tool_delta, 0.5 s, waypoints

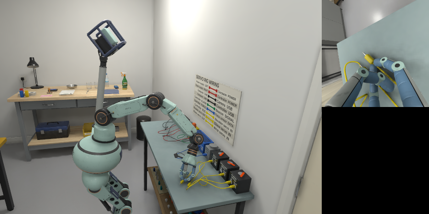R 159 779 994, -31 80 -51, 44 59 68, 13, tips 0 28 101, 8 0 143, -8 -1 143. Base. Camera 795, 1 32 95, 100 -3 0

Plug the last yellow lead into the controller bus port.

R514477395501461452497t500500500i486499492m514500492
